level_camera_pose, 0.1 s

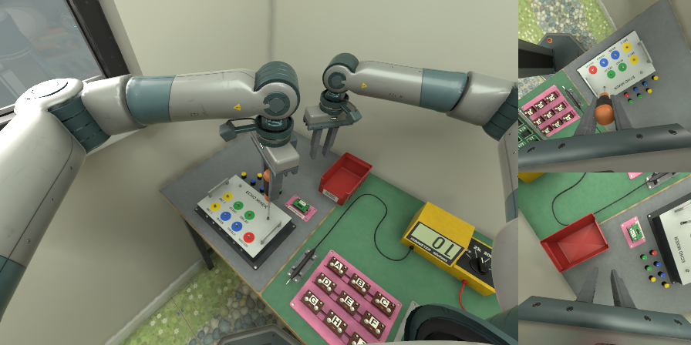R 189 509 523, 0 100 1, -98 0 -20, 30. L 27 448 334, 0 100 0, -37 0 93, 29. Base. Head -12 49. Camera 633, 0 76 66, 100 0 0
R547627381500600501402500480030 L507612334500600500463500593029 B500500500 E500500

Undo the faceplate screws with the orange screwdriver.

L507613333500600500419500558000
